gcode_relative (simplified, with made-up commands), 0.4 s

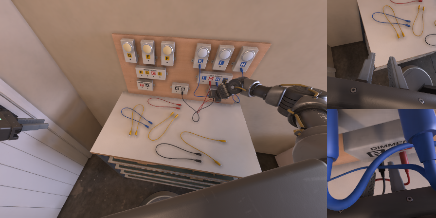R 667 -512 118, 55 -21 -80, -36 -93 0, 26. L 491 389 337, 44 -50 -74, -75 -67 0, 25. Base. Head -13 50. Camera 126 -17 745, 63 -14 -77, -22 -98 0

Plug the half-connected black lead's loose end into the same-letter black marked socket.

T1 G91 G1 X-14.2 Y5.3 Z11.2 A0.2 B1.4 C0.5 S25.4
